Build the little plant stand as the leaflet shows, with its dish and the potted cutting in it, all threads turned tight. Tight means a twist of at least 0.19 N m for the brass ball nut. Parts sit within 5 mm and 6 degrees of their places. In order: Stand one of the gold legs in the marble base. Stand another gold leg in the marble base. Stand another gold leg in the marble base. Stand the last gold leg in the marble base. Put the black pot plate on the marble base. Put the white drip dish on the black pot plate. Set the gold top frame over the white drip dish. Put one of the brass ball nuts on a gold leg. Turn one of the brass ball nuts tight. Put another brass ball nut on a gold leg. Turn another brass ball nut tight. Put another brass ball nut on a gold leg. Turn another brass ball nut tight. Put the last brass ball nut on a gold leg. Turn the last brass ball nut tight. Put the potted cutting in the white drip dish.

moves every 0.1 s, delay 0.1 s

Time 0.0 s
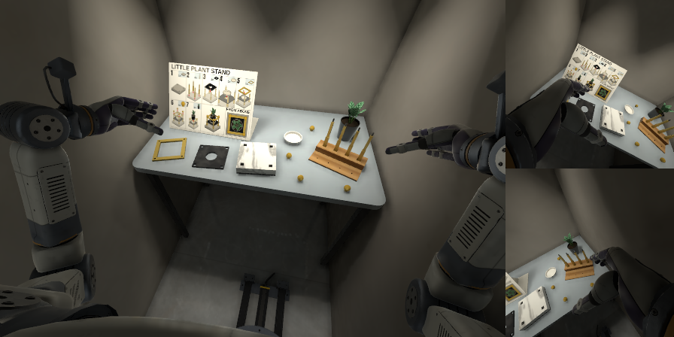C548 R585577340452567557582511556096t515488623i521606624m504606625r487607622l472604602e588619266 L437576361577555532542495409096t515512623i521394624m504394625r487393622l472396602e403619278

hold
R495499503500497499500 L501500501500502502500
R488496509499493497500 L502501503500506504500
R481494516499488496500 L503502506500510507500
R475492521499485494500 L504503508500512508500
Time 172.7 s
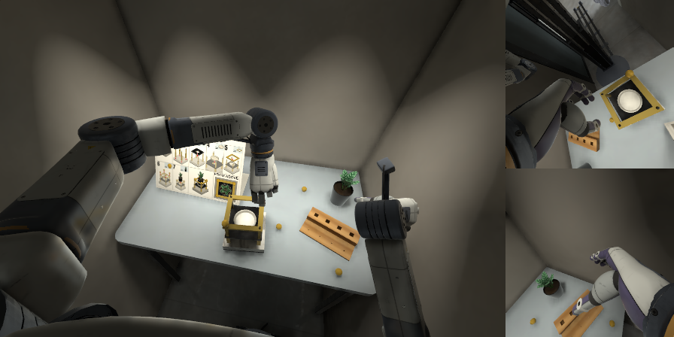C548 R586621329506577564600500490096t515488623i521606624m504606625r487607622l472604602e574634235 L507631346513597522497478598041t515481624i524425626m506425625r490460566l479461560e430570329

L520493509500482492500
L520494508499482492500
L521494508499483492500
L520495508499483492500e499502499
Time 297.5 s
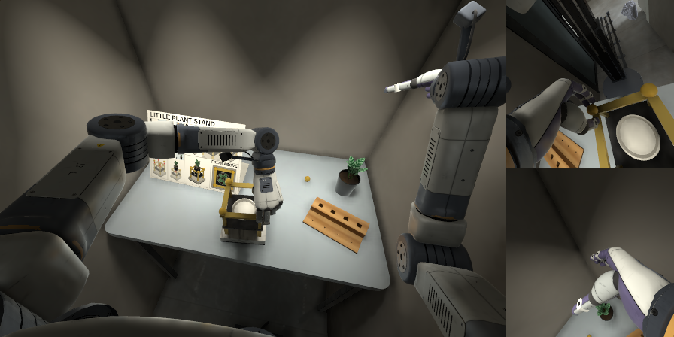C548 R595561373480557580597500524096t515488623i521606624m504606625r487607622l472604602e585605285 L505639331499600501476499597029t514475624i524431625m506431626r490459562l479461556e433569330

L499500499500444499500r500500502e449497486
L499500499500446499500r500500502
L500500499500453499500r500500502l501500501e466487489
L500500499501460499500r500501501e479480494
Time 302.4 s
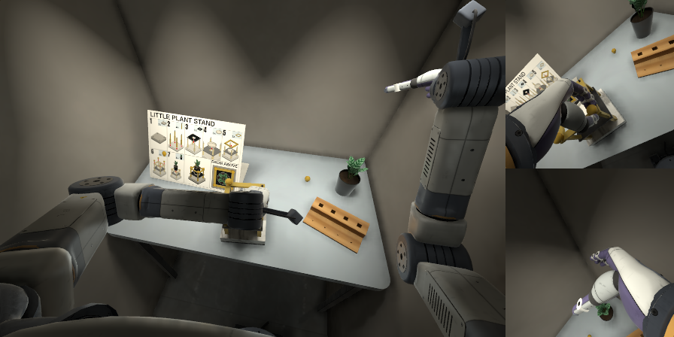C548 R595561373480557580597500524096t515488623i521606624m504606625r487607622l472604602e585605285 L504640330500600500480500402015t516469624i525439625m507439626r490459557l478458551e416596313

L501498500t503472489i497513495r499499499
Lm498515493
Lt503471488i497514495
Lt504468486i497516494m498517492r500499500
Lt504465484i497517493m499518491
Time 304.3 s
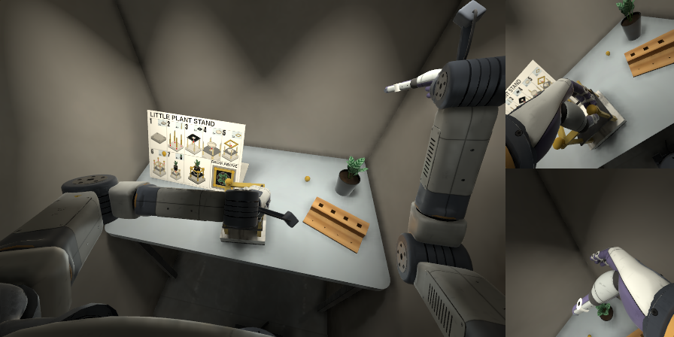C548 R595561373480557579597500524096t515488623i521606624m504606625r487607622l472604602e585605285 L504640330500600500466500406014t516469624i525440625m507440625r490457556l481464559e412594313

L499499499499552500500
L499499499499552500500e481459507
L500499500499547499500
L500499500499540499500e500463513
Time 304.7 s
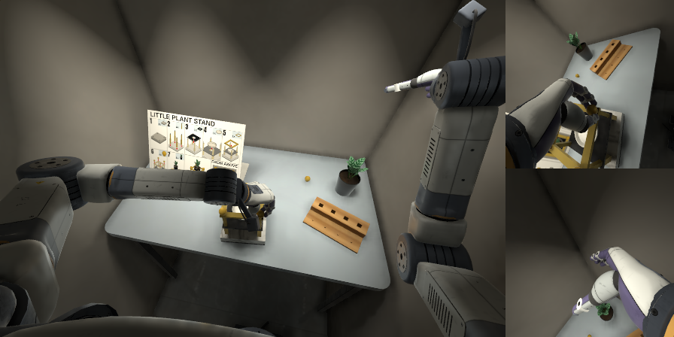C548 R595561373480557580597500524096t515488623i521606624m504606625r487607622l472604602e585605285 L504640330499600500412499452014t516469624i525440625m507439625r490457556l481464559e401580314

L499499499499536499500e510462516
L499499500500535500500
L499499501500535500500
L500498500500535500500
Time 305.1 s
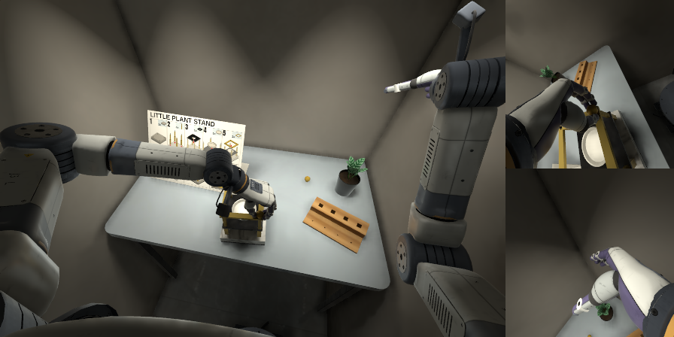C548 R595561373480557580597500524096t515488623i521606624m504606625r487607622l472604602e585605285 L504640331500600500400500505014t516469624i525440625m507440625r490457556l481464559e404566320

L500498500500539500500e521507509
L500499500499545500500
L501499500499552500500
L501499500500554500500e546502515
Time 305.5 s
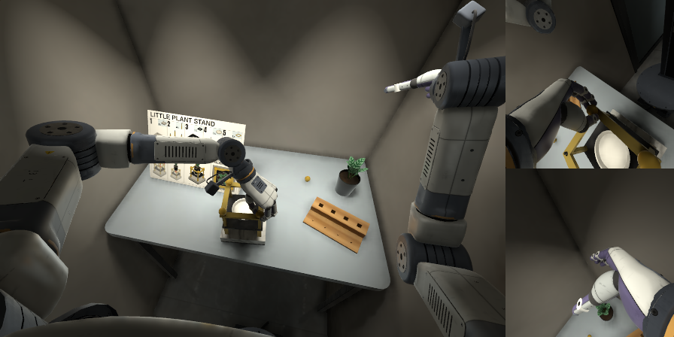C548 R595561373480557580597500524096t515488623i521606624m504606625r487607622l472604602e585605285 L504640331500600500425500566014t516469624i525440625m507440625r490457556l481464559e417570325

L501499500501556501500
L501499500501556501500
L501498500500556501500e551495508
L500498500500556501500
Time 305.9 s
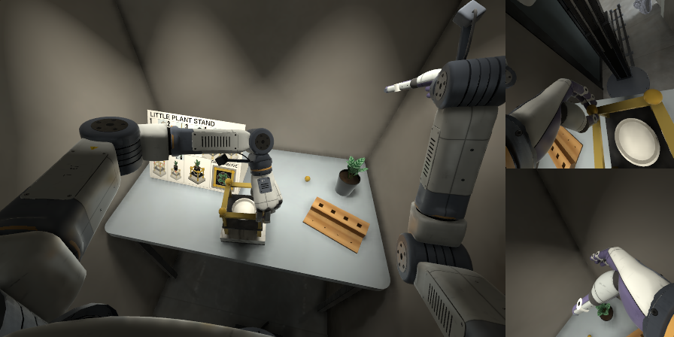C548 R595561373480557579597500524096t515488623i521606624m504606625r487607622l472604602e585605285 L504640331501600500486500599014t516469624i525440625m507440625r490457556l481464559e432570329

L500499500501551501500
L500499501501540501500e527492501
L500498501501529501500
L500498501501521501500
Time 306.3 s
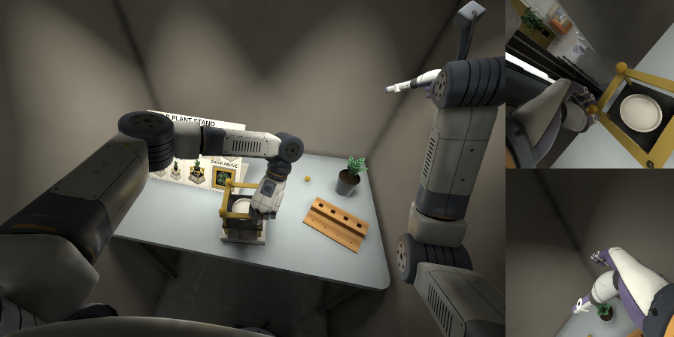C548 R595561373480557580597500524096t515488623i521606624m504606625r487607622l472604602e585605285 L505640331501600499554500584014t517469624i525439625m507440625r490457556l481464559e448568331

L500499501501514501500
hold
hold
L499499501501516500500
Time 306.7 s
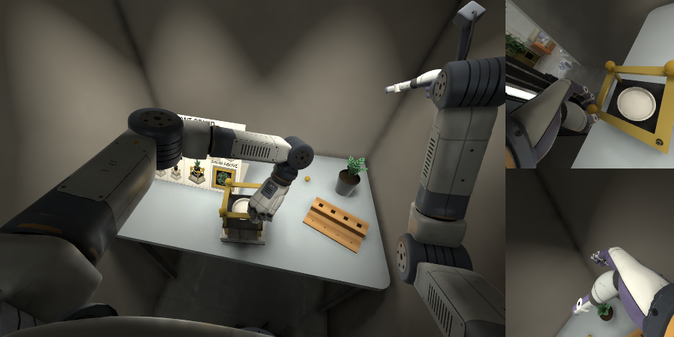C548 R595561373480557580597500524096t515488623i521606624m504606625r487607622l472604602e585605285 L505640331500600499571501570014t518468624i525439625m507440625r490457556l481464559e451567331

L500499501501532500500e511490500
L500499501501538500500
L500499501501536500500
L500499501500524500500
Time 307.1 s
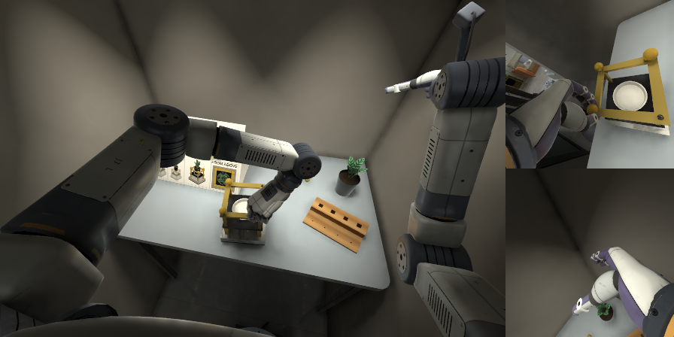C548 R595561373480557580597500524096t515488623i521606624m504606625r487607622l472604602e585605285 L505640331500600500594500535013t521468624i525438625m506441625r490457556l481464559e456564331

Ll500502503
Lt496467485
Lt495468485
Lt497475490i497514495m500511495
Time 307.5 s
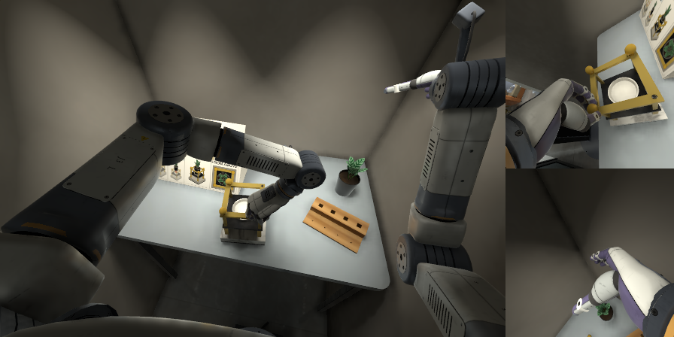C548 R595561373480557580597500524096t515488623i521606624m504606625r487607622l472604602e585605285 L505640330500600499598500522012t523467624i526438625m506442625r490457556l480466562e456563331

L499498502501499500500t498491497i499505498m500504498l500500499
L499498502501496500500t500501500i500499500m500499500l500499499
L499499502501490500500t499503500i500497500m500497500e500498501
L499499502501483500500t500505500i500496500m500495500
L500499502501475500500t496508500i499493500m500491500r500502503l500499500
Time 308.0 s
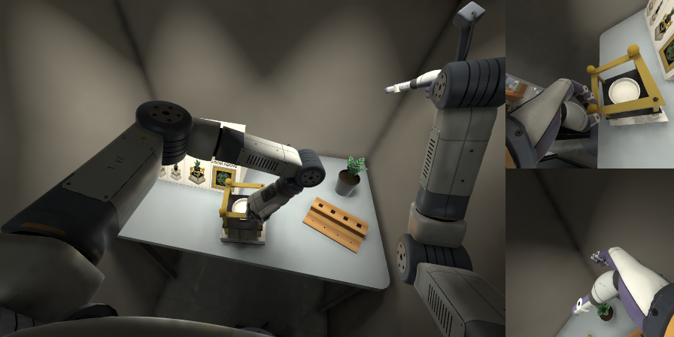C548 R595561373480557580597500524096t515488623i521606624m504606625r487607622l472604602e585605285 L505640330500600500596500528017t524470624i526436626m506439625r490457556l480465561e456563331

L500499501500467500500t494506500i498496500m500491499r500501503l500498500
L500500500500457500500t493503500m500493499r500502506
L500500500500452500500m500498500r500501503e478509500
L499500500500456500500m500501501r500500502l500499500
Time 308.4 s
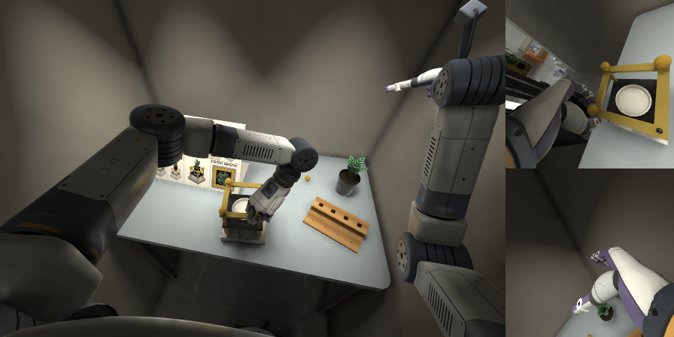C548 R595561373480557580597500524096t515488623i521606624m504606625r487607622l472604602e585605285 L505639331500600501573500568032t518476624i525430626m506429625r490458560l479464561e452566331

L499499501500466499500m500502501r500500502
L499500500500481499500t499499500l501499500
Lr500500502
L501500499500499500500r500500502
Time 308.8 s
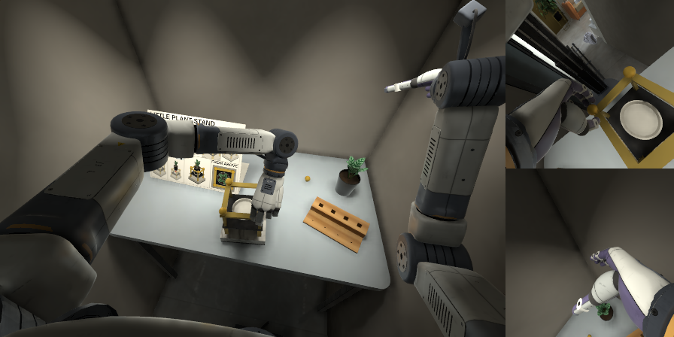C548 R595561373480557580597500524096t515488623i521606624m504606625r487607622l472604602e585605285 L505639331500600500531500595031t516476624i524430626m506430626r490459563l479463561e443568330

L501500500r500500502l500499499
hold
Lr500501501
Lr500501501l500499499
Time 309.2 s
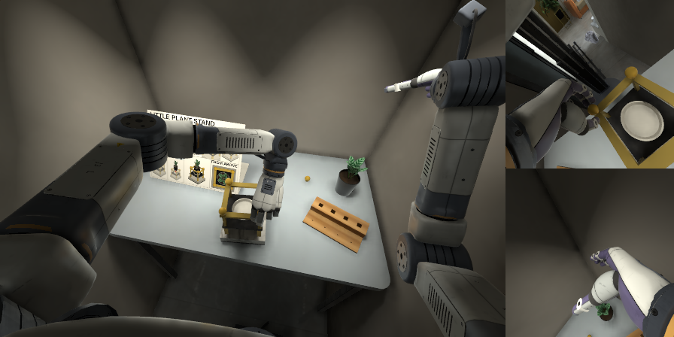C548 R595561373480557580597500524096t515488623i521606624m504606625r487607622l472604602e585605285 L505639331500600500530500595030t515475624i524430626m506430626r490459565l479462560e443568331

hold
L500501500
hold
hold
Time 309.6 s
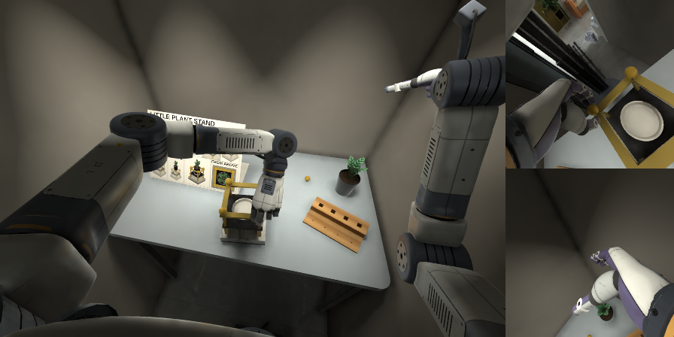C548 R595561373480557580597500524096t515488623i521606624m504606625r487607622l472604602e585605285 L505639331500600500530500595030t515475624i524430626m506430626r490460566l479461559e443569331

hold
Lt500496501i499506500m500506500
L499500499
Lt500496500i500506500m500506500
Lt500494500i500506500m500506500
Li500506500m500506500
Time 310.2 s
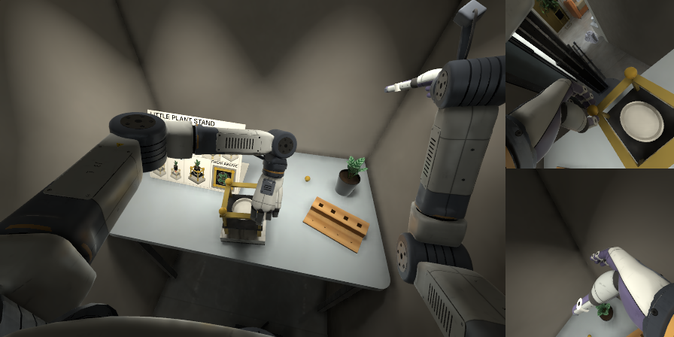C548 R595561373480557580597500524096t515488623i521606624m504606625r487607622l472604602e585605285 L504639331500600500530500595021t515472625i524436626m506436626r490460566l479461559e443569330

Lt500494498i499504498m500504498
Lt502480493i498510496m500509495r500500498l500500498
Lt504467486i497515494m499515492r500500497l501500497
Lt504464483i497518493m499517491r500500497
